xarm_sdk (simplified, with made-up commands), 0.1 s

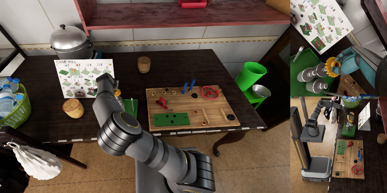R 532 307 952, 1 -6 -100, 100 1 1, 19, tips 13 23 104, 18 53 105, 4 56 105. Base. Camera 15 155 1543, 61 -4 -79, -7 -100 0
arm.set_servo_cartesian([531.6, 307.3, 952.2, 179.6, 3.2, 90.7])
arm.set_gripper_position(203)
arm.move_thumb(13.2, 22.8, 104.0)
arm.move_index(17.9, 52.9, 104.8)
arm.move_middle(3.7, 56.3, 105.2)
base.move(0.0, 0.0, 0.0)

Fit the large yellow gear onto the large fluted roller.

arm.set_servo_cartesian([531.4, 307.2, 950.2, 179.5, 3.2, 90.7])
arm.set_gripper_position(49)
arm.move_thumb(13.7, 40.5, 98.3)
arm.move_index(17.1, 44.8, 102.3)
arm.move_middle(4.1, 46.8, 101.2)
base.move(0.1, 0.1, 0.0)
